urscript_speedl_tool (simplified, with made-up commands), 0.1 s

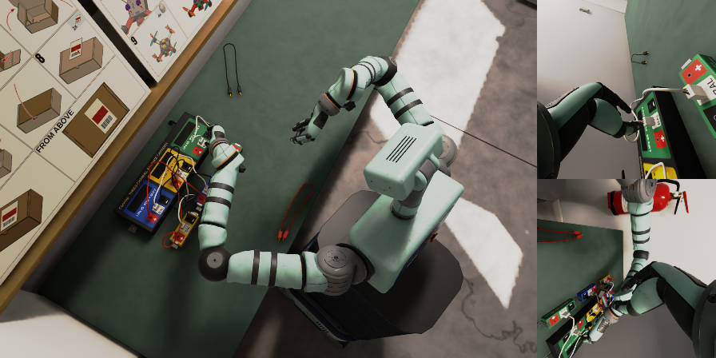R 155 1041 553, -63 76 15, -23 0 -97, 10, tips 12 24 105, 13 55 105, 5 36 62. L -97 1227 624, -51 83 23, -10 20 -97, 10, tips 12 -24 104, 12 -56 106, 6 -36 61. Base. Camera 1333, 7 93 37, 100 -8 0

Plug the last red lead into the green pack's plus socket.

right: speedl(in_tool([0.000, 0.000, 0.000, 0.00, 0.00, 0.00]), a=5)
right: rq_move(223)
right: set_thumb([0.000, 0.000, 0.000])
right: set_index([0.000, 0.000, 0.000])
right: set_middle([0.000, 0.000, 0.000])
left: speedl(in_tool([0.010, 0.073, -0.072, -0.14, 0.20, -0.12]), a=5)
left: rq_move(224)
left: set_thumb([0.000, 0.000, 0.000])
left: set_index([0.000, 0.000, 0.000])
left: set_middle([0.000, 0.000, 0.000])
set_base([0.000, 0.000, 0.00])
